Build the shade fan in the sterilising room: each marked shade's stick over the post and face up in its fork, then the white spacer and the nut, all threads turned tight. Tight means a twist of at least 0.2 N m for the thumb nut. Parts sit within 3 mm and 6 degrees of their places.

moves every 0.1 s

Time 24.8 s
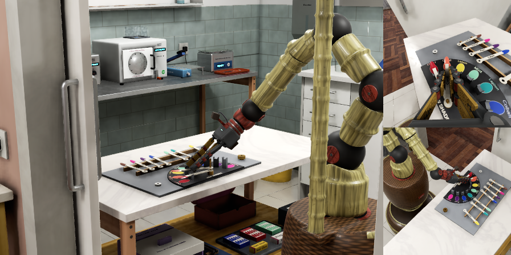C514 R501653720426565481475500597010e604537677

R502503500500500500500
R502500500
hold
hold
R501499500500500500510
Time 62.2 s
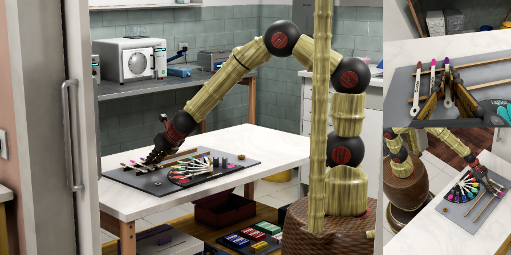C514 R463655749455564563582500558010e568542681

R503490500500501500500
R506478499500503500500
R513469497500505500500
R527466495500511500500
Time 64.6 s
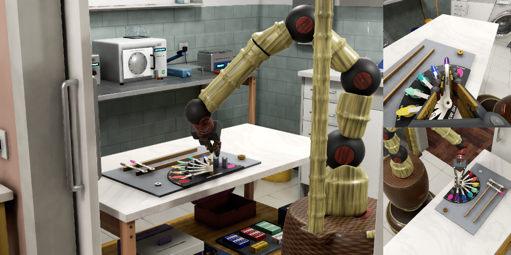C514 R519643738521564574596500473010e582531672

R501504500
R501508500
R501511500
R501511500
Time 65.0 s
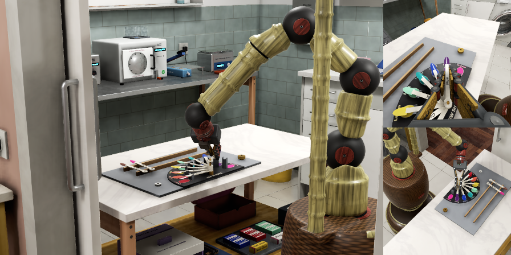C514 R519647738521564574596500473010e580532673

R502509500
R502505500500500500500
hold
hold
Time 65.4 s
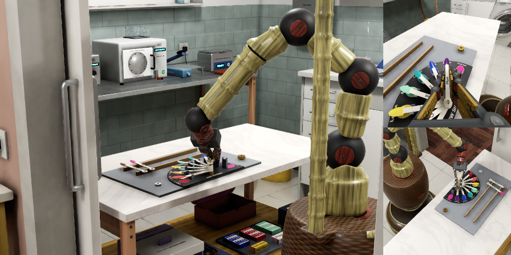C514 R519649738521563574596500473010e578533673

R501497499505500498500
R501494498509500497500
R501495499507500498500
hold
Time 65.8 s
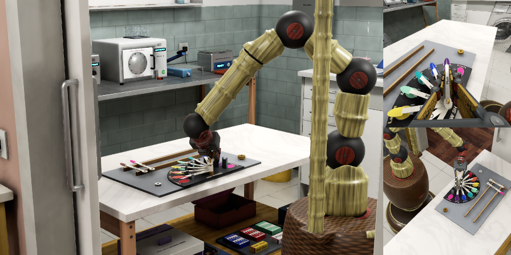C514 R518648738523556579596499473010e575535672

R502498499501500500500
R501499499
R501500500
R502499501
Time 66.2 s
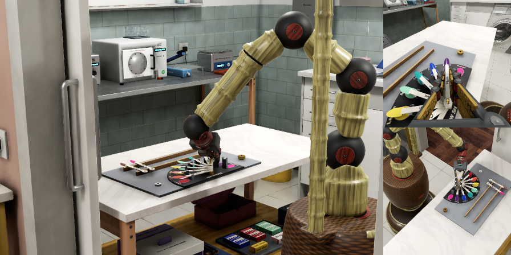C514 R519649737523555580596499472010e575535672

hold
R501499500
R501502500
R501504500
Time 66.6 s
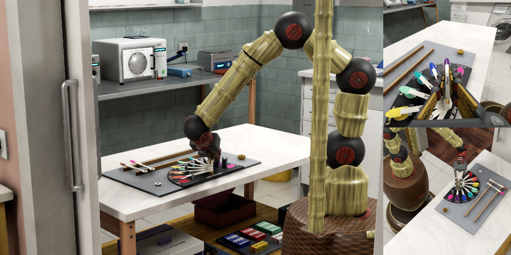C514 R519650738523556580596499472010e574535672

R501503500
hold
hold
R501498500
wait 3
R501499500500500500510
R501499500500500500506
hold
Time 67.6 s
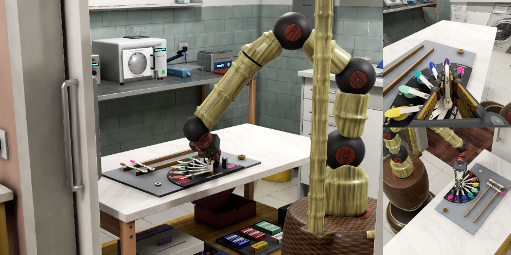C514 R518650738523556580596499473010e574536672

hold
hold
hold
R502497500
